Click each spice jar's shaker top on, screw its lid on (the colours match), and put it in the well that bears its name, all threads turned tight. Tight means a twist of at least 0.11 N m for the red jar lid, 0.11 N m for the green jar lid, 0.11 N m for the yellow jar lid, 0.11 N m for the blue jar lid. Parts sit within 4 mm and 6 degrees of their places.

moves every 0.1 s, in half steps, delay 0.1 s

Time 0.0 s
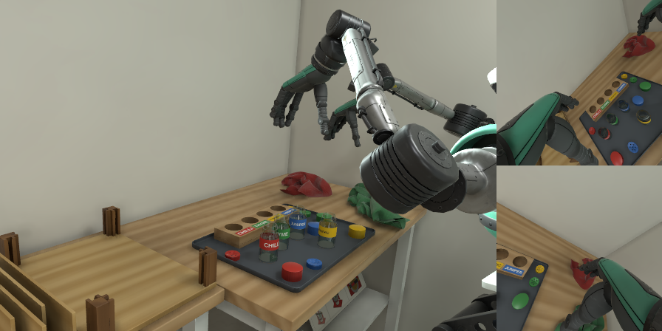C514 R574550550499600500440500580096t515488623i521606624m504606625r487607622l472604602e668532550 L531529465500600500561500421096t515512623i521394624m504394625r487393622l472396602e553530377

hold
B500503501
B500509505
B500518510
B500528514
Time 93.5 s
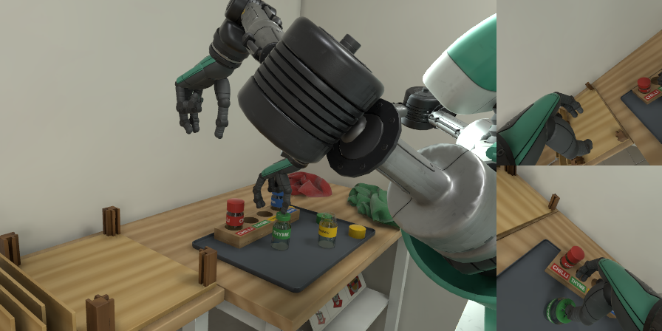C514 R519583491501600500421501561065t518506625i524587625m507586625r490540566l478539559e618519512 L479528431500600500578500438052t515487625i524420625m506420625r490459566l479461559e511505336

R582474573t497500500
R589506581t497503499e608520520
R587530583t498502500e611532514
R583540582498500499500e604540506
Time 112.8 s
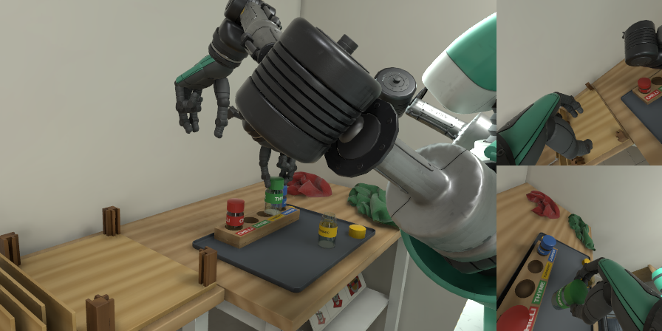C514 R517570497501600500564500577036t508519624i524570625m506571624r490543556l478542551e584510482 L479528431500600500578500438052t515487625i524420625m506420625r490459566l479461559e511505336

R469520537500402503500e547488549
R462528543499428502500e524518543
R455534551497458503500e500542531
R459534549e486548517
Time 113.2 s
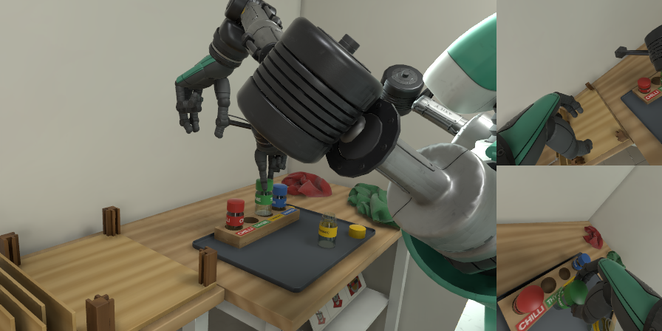C514 R511575505501600500518500598036t508519624i524570625m506571624r490543556l478542551e589512490 L479527431500600500578500438052t515487625i524420625m506420625r490459566l479461559e511505336

R469526537e484542507
R483512520t503529493i499487497
hold
R500498500502500501500
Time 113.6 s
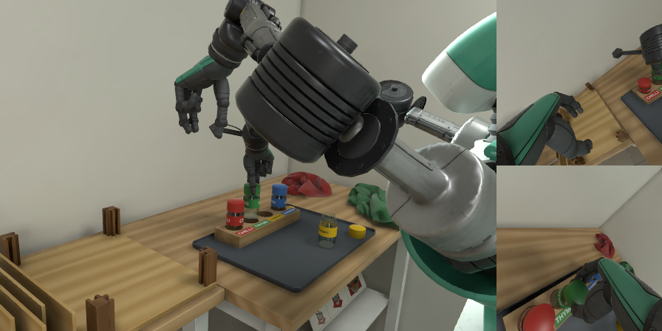C514 R505579512501600500514500599036t507519624i524570625m506571624r490543556l478542551e586518491 L479528431500600500578500438052t515487625i524420625m506420625r490459566l479461559e511505336

hold
hold
hold
Rt507529492m500486495
hold
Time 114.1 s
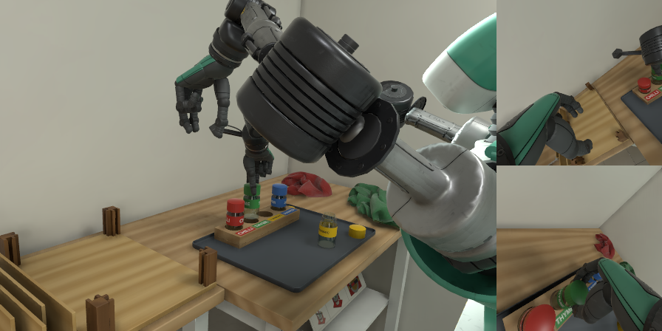C514 R505579512500600500514500599036t505519624i525569625m506571625r490543556l478542551e586518491 L479528431500600500578500438052t515487625i524420625m506420625r490459566l479461559e511505336

hold
R499504502
R497508503
R497514503500498500500
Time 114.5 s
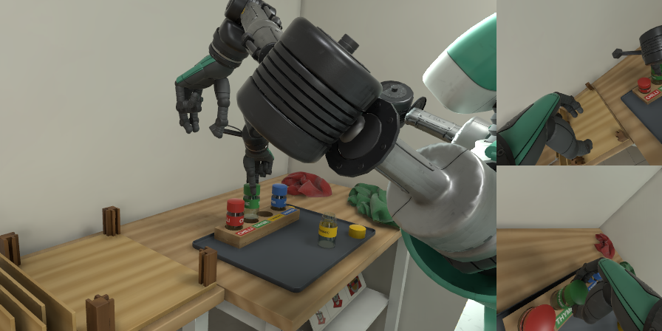C514 R505580512500600500514500599036t506519624i525569625m507571625r490543556l478542551e586519491 L479528431500600500578500438052t515487625i524420625m506420625r490459566l479461559e511505336

R500516500
R501520498
R501522498
R500520500t507528493
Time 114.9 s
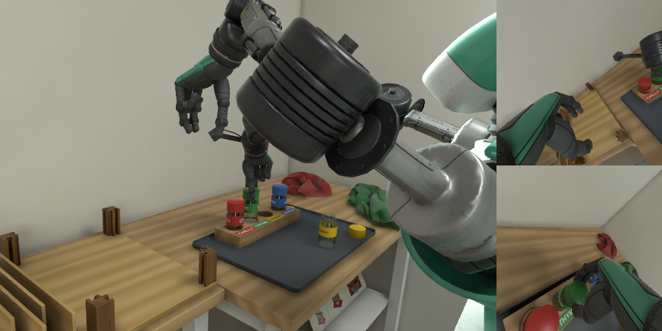C514 R505584512500600500513500599036t506519624i525569625m507571625r490543556l478542551e586520491 L479528431500600500578500438052t515487625i524420625m506420625r490459566l479461559e511505336

R500514500
R500508500
R501502498
hold
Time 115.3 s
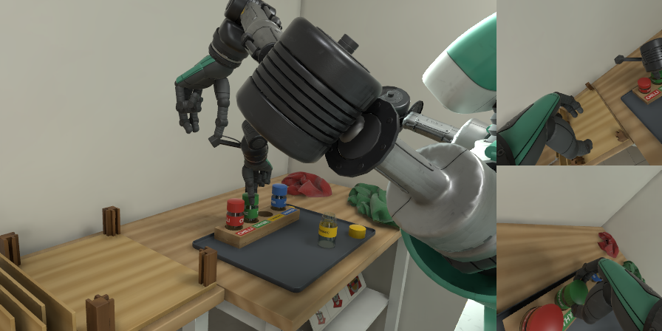C514 R505586512500600500513500599036t507519624i525570625m507571624r490543556l478542551e585521491 L479528431500600500578500438052t515487625i524420625m506420625r490459566l479461559e511505336

R500502500
Rt505522496i498491498m499489497
Rt502508499i499497499m500496499
R500502500500502500500t500499500i500501500m500501500
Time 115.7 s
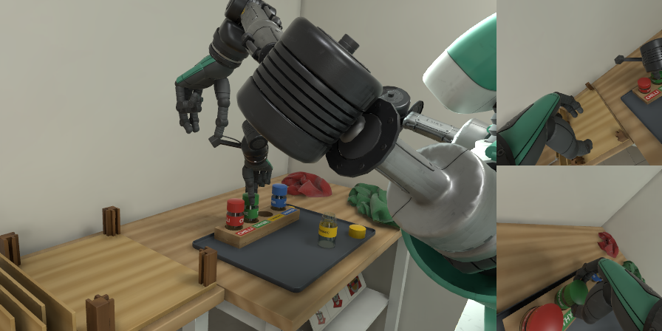C514 R505586512500600500513500599038t507518624i525570625m507571624r490543556l478542551e585521491 L479528431500600500578500438052t515487625i524420625m506420625r490459566l479461559e511505336

Rt500499500i500501500
Rt500499500i500502500m500502500
R500500500500502500500t500499500i500503500m500503500
R500494500t502496500i500507500m500506500r500499501l500499501
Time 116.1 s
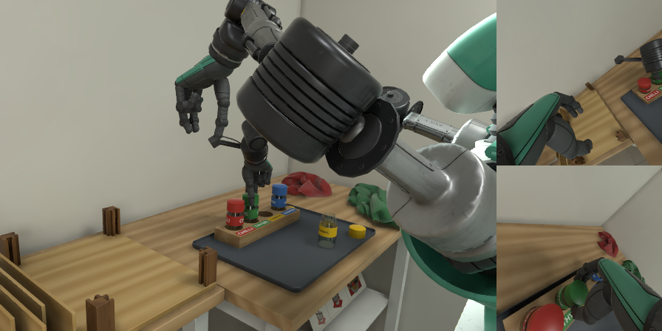C514 R505587512500600500515500599042t507516624i525572625m507573625r490543556l478542551e585522491 L479528431500600500578500438052t515487625i524420625m506420625r490459566l479461559e511505336

R502472501t506495500i500508500m500507500r500499502l501498504
R506448508t506497500i499506500r500500505l500499503
R535440536500498500500t505500500r500499504l501498505
R563446568499492502500t503501500r500498507l500500503
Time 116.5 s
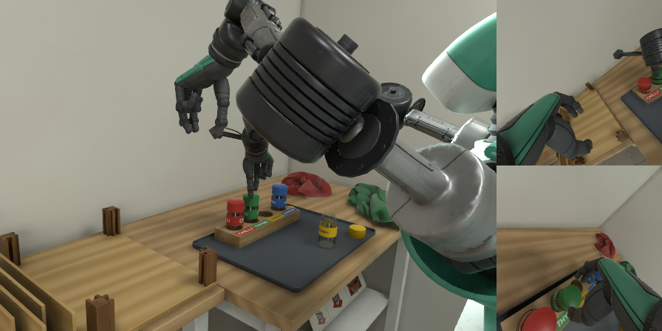C514 R507578515500600501514499599053t513512624i524580625m507580625r490542560l478540555e589517493 L479528431500600500578500438052t515487625i524420625m506420625r490459566l479461559e511505336

R581468590497470500500t502501500r500499505l500500503
R586492597498446499500r500499504l501500502
R586516594500436500500m500500501r500500502l501500502
R581532587499434502500e639522558
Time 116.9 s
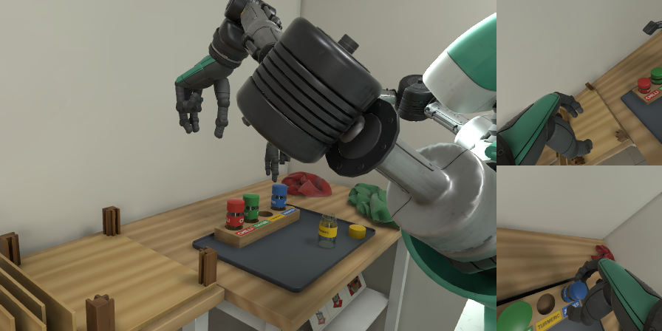C514 R528577538500600500475500597053t514513624i524580625m507580625r490540566l479540558e615514509 L479528431500600500578500438052t515487625i524420625m506420625r490459566l479461559e511505336

R574554580499432502500l500499501e625536544
R565572572499434502500l500499501e608562535
R551586555500438500500e578568525
R533590538500446500500e547554513
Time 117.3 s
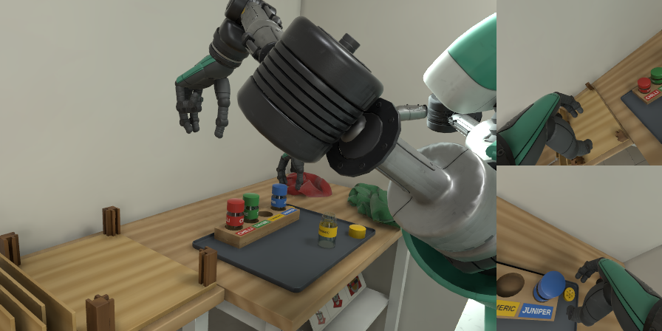C514 R539590550500600500437500577052t514513624i524580625m507580626r490540566l478539559e638525517 L479528431500600500578500438052t515487625i524420625m506420625r490459566l479461559e511505336

R517572520500460500500e523536506
R506552508500474500500
R502524501499488502500
R501508498499496502500
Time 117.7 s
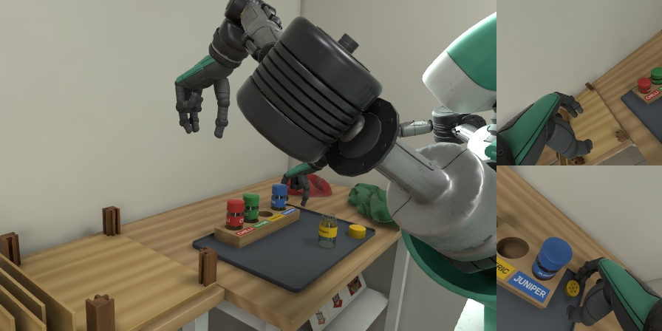C514 R542602553500600500422500562052t514513624i524580625m507580626r490540566l478539559e641531518 L479528431500600500578500438052t515487625i524420625m506420625r490459566l479461559e511505336

hold
R498500499
hold
hold
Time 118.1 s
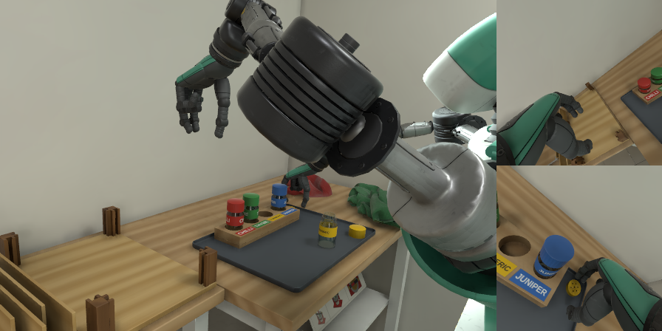C514 R542602553500600500421500562052t514513624i524580625m507580626r490540566l478539559e641531518 L479528431500600500578500438052t515487625i524420625m506420625r490459566l479461559e511505336

hold
R514500493500498500500t501503500i500498500m500498499
R521504487t501508500i500497500m500496499r500500499
R519508490t500502500i500499500m500498500r501500500
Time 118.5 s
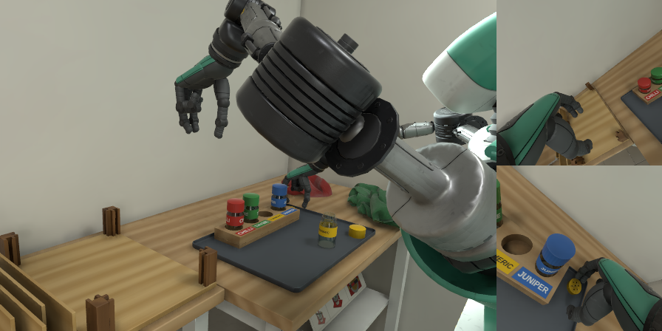C514 R544603552500600500421500561048t515515624i524579625m507578625r490540566l478539559e644531518 L479528431500600500578500438052t515487625i524420625m506420625r490459566l479461559e511505336

R507510495t500508500i500496500m500496500r500500499l501500499
R500512500t500498500i500501500m500501500r500500501l501500500
R499514502i500501500m500501500
R500510500
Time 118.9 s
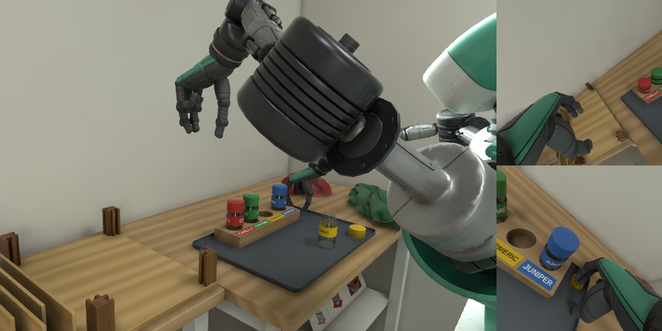C514 R545605551500600500421500561046t515517624i524578625m507577625r490540566l479539559e644532518 L479528431500600500578500438052t515487625i524420625m506420625r490459566l479461559e511505336

R501504498
hold
Rm499501500
Rm499501501
hold
Rm500501501
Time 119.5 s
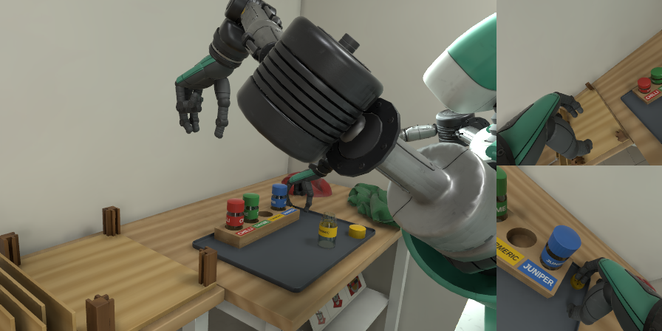C514 R545605551499600500421499561047t515516624i524578625m506578625r490540566l479539559e644532518 L479528431500600500578500438052t515487625i524420625m506420625r490459566l479461559e511505336

R507506495i500500501
R512504489
R518504481i500499500
R522506477
R522506474e525510498
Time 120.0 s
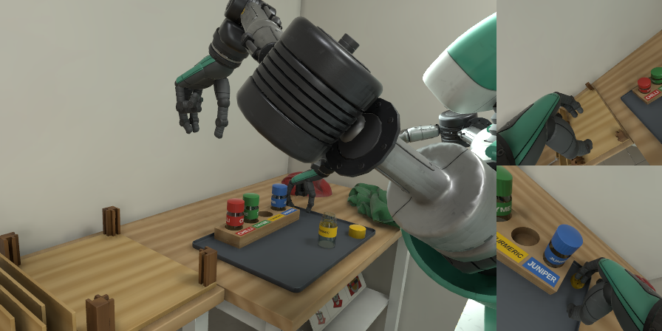C514 R548605548499600500421499561048t515516624i524578626m506580626r490540566l479539559e648533517 L479528431500600500578500438052t515487625i524420625m506420625r490459566l479461559e511505336

R519504477e525512498
R517504483m501498500e517510498
R512504489
R507500495
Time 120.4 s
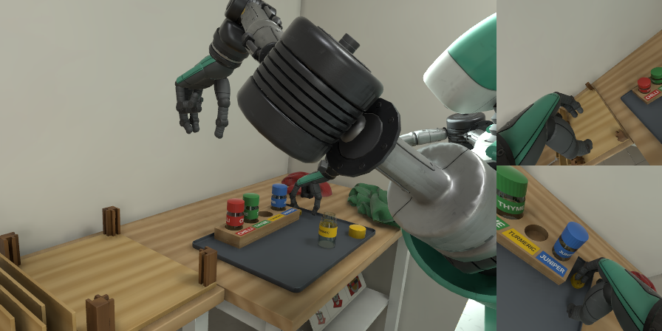C514 R551605544499600500421499561048t515516624i524578625m506579625r490540566l479539559e652535517 L479528431500600500578500438052t515487625i524420625m506420625r490459566l479461559e511505336

R503494497
R500480500m500499500
R496470502
R483478514m499500500
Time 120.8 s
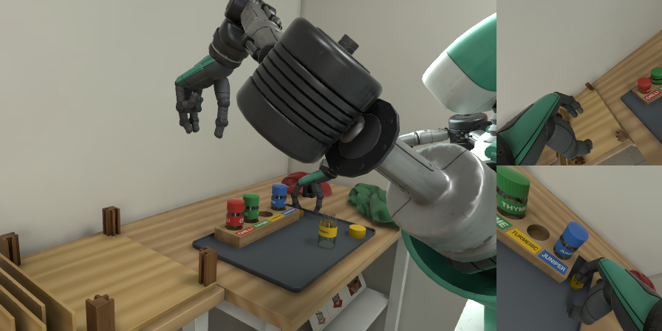C514 R551603544500600500421500561047t515516624i524578625m507578625r490540566l479539559e653534517 L479528431500600500578500438052t515487625i524420625m506420625r490459566l479461559e511505336

R467492524
R466502526501502498500
R476508519
R490506510
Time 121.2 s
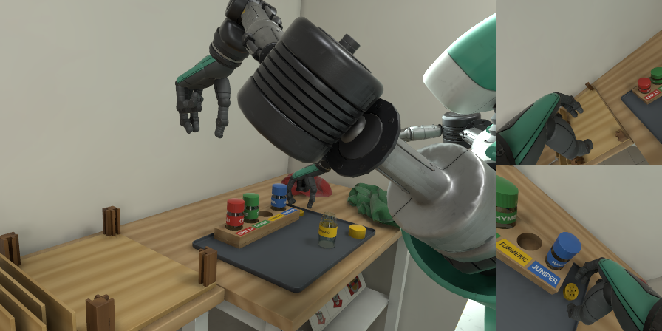C514 R545601548501600500421501562047t515516624i524578625m506578625r490540566l479539559e645533518 L479528431500600500578500438052t515487625i524420625m506420625r490459566l479461559e511505336

hold
hold
hold
R500500500500498500500
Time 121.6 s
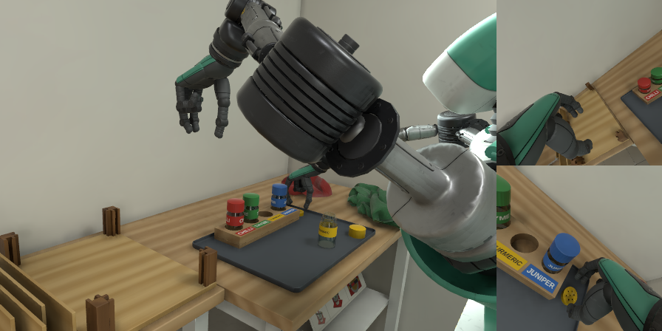C514 R544602549500600500421500562047t515516624i524578625m506578625r490540566l479539559e645533518 L479528431500600500578500438052t515487625i524420625m506420625r490459566l479461559e511505336

hold
hold
hold
R504502495
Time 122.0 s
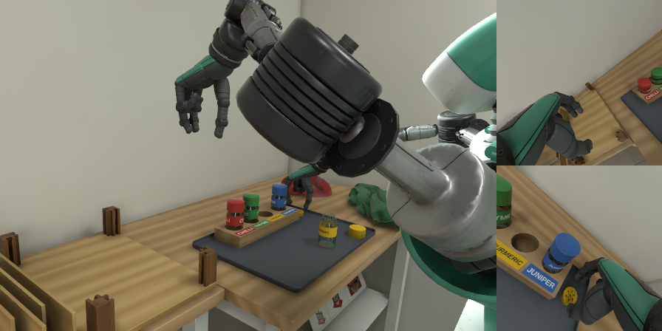C514 R544602549500600500421500561047t515516624i524578625m506578625r490540566l479539559e645533518 L479528431500600500578500438052t515487625i524420625m506420625r490459566l479461559e511505336

R507506495
R505514497
R503520497
R501524498
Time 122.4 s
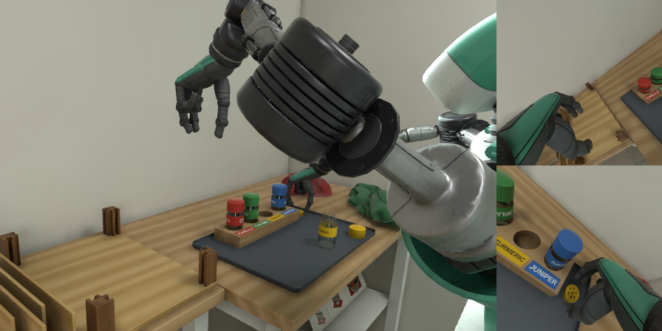C514 R545605548501600500421500561047t515516624i524578625m506578625r490540566l479539559e646534518 L479528431500600500578500438052t515487625i524420625m506420625r490459566l479461559e511505336

R500522500
R500516500
R498508499
R500506500i500501500
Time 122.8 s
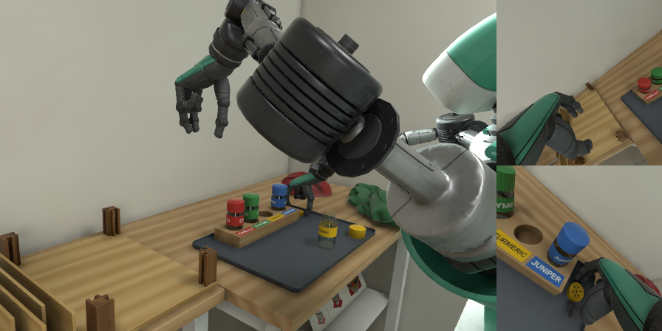C514 R545608549500600500421500561047t515516624i524577625m506577625r490540566l479539559e645535518 L479528431500600500578500438052t515487625i524420625m506420625r490459566l479461559e511505336

Rm501501500
hold
Ri500502500m501502500
Rt500502500i500498500m500498500
Rt500508500i500492500m500492500
Rt500501500i500500501m499500500
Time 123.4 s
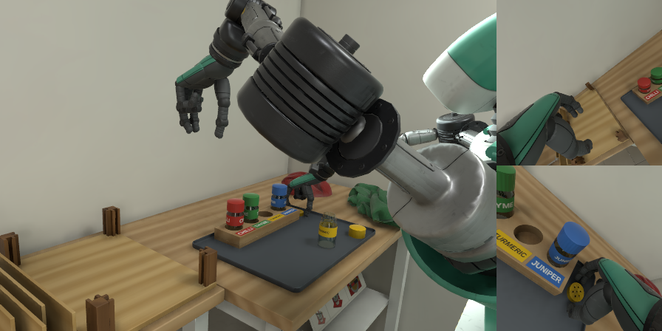C514 R545608549500600501421499561042t515518624i523576625m507575625r490540566l479539559e645535518 L479528431500600500578500438052t515487625i524420625m506420625r490459566l479461559e511505336

R501506498498500499500t500505500i500497500m500498500r500500498l500500499
R503504497t500506500i500497500m500498500r500500497l500500497
R503498500r500500497
R501488498t500505499i500496499r500500497l501500497
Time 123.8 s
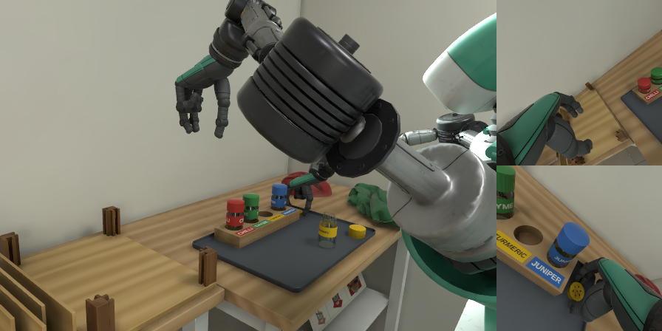C514 R545608548500600500421500561034t515524624i524573625m506573625r490540564l479539557e645535518 L479528431500600500578500438052t515487625i524420625m506420625r490459566l479461559e511505336

R503468497t500505499i500496499m500496499r500500497
R506448487r500500497l500501498
R518434460i500497500l500501498e534478494
R528426432r500501498
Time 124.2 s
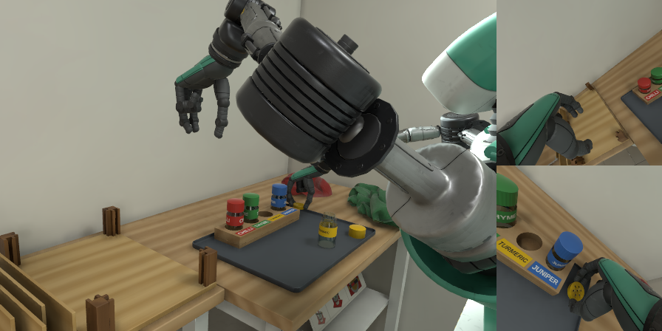C514 R547598545500600500421500561032t515524624i524571625m506572625r490540560l479540554e649532517 L479528431500600500578500438052t515487625i524420625m506420625r490459566l479461559e511505336

R534434412l500501498
R537450401
R536460397500500500500t500506499r500501499
R535468394
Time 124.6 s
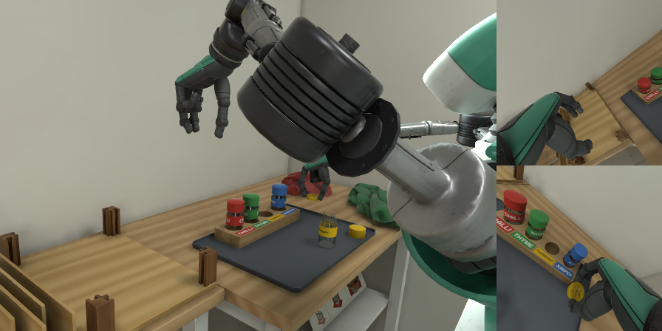C514 R554586524499600500421499561032t515524624i524571625m506571625r490541559l478541553e659532515 L479528431500600500578500438052t515487625i524420625m506420625r490459566l479461559e511505336

R532474389
R526480390e501484496
R514488395500500497500
R502494406
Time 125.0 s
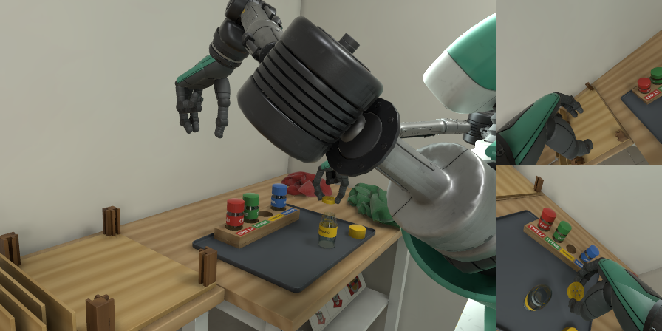C514 R559582501500600500421499561032t515524624i524571625m506572625r490541559l478541553e660529514 L479527431500600500578500438052t515487625i524420625m506420625r490459566l479461559e511505336

R488502433
R481506461500502500500
R486504483
hold
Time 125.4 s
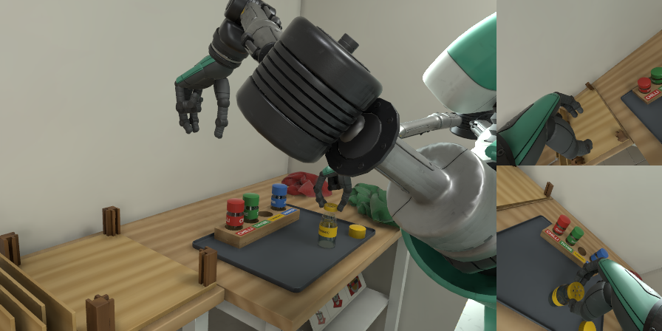C514 R556583491500600501422500562032t515524624i524571625m506572625r490541559l478541553e652525515 L479528431500600500578500438052t515487625i524420625m506420625r490459566l479461559e511505336

R500500500497498500500
hold
hold
hold
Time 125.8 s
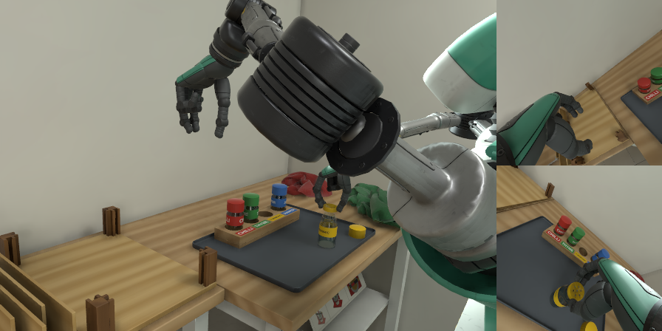C514 R556583491500600499421500562032t515524624i524571625m506572625r490541559l478541553e652526515 L479528431500600500578500438052t515487625i524420625m506420625r490459566l479461559e511505336

R498504499
R500510497
R501514498
R501514498
R500512500
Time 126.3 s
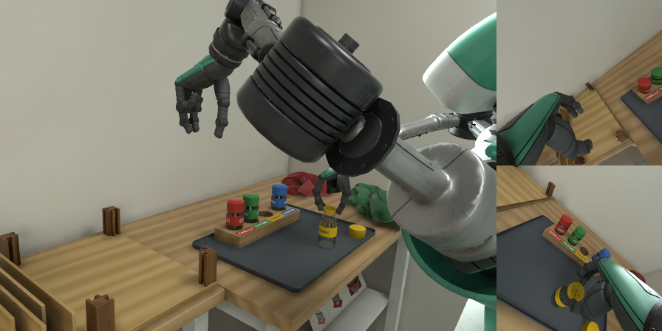C514 R556585491500600499421500562032t515524624i524571625m506572625r490541559l478541553e651526516 L479528431500600500578500438052t515487625i524420625m506420625r490459566l479461559e511505336

R500510500
R500506500
hold
Rt501505499i500497499m500496499r499501499
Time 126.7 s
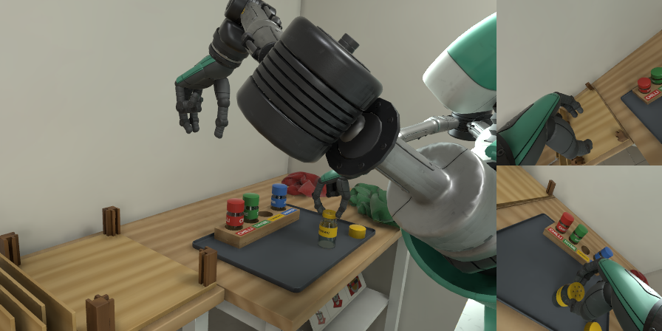C514 R556587491500600500421500562031t515524624i524570625m506572625r490541559l478541553e651527516 L479528431500600500578500438052t515487625i524420625m506420625r490459566l479461559e511505336

hold
Rt501504500i500498500m500497500
Rt500502500i499500500m500499500r501500500
Rt499500500i500501500m500501500r501499501
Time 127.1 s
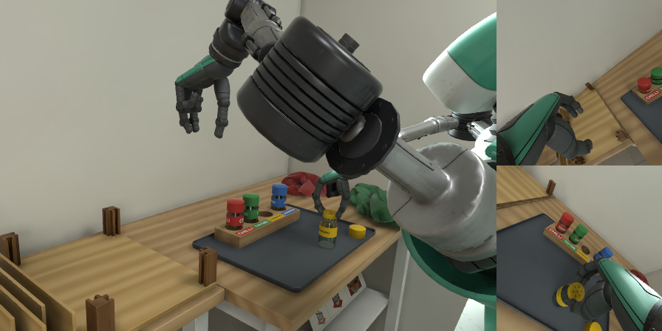C514 R556587491500600499421500562031t515524624i524570625m506571625r490542558l478541552e651527516 L479528431500600500578500438052t515487625i524420625m506420625r490459566l479461559e511505336

Rt500499500i500502500m500502500
R500496500t500498500i500502500m500502500
R500484500t500497500i500503500m500503500
R499472502t500496500i500504500m500504500
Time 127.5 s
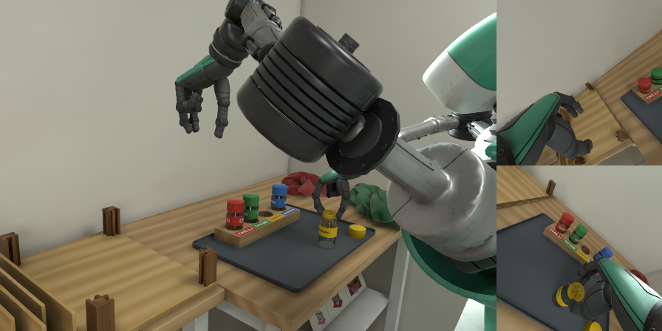C514 R556586490500600499421501562036t515522624i524573625m507574625r491541559l478541552e651526516 L479528431500600500578500438052t515487625i524420625m506420625r490459566l479461559e511505336

R488474508t500495500m500503500r500500502l500498502
R478484518i500502500l501498503
R472496521l500499505
R472504521i500501500r499500502
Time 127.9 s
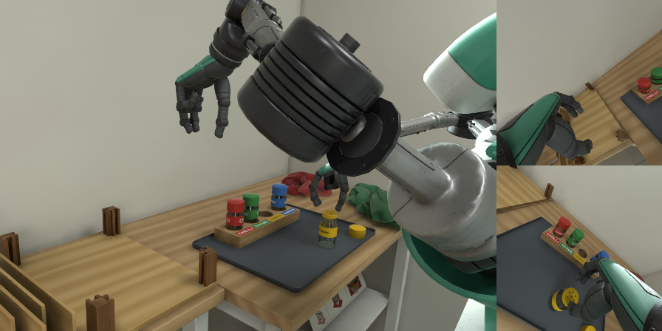C514 R553582493500600499421500562044t515518624i524576625m507577625r491541561l479539555e649525516 L479528431500600500578500438052t515487625i524420625m506420625r490459566l479461559e511505336

R483512514
R496518505r500500502l500500502e493498499
R501520498r500500502
R501518498r500500502
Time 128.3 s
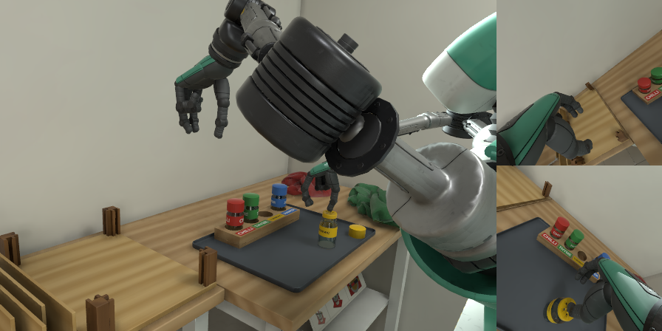C514 R550585495500600500421500561045t515517624i524577625m507577625r490541563l478539558e647525516 L479528431500600500578500438052t515487625i524420625m506420625r490459566l479461559e511505336

R503524500r500500502l501500501
R502530501
R502532501
Rr500499501
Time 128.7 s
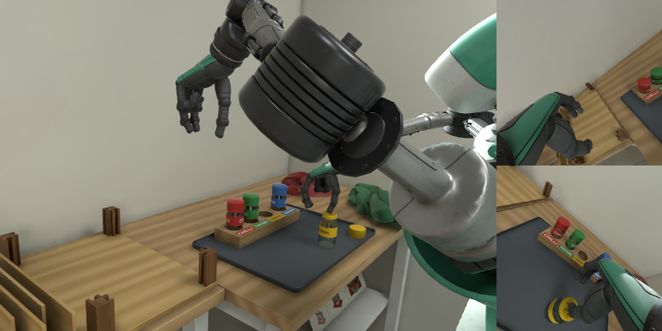C514 R550585495500600499421500561045t514517624i524577625m507577625r490541565l479539560e647525516 L480527431500600500578500438052t515487625i524420625m506420625r490459566l479461559e511505336

R503530503503500500500t502499501
hold
R503526503 L501502506t500503500i500497500m500497500
R504504501t503499502 L516512518500504500500t500508500i500492500m500491500
